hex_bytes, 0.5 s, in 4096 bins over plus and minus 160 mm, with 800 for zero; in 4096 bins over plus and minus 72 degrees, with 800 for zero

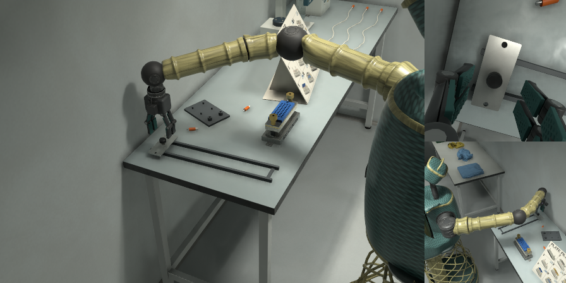R -244 1055 1558, 0 100 0, 90 0 -43, 66. Base. Camera 1140, -3 58 81, 100 5 0

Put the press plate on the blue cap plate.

7FE7F883F8008008006A0800800800
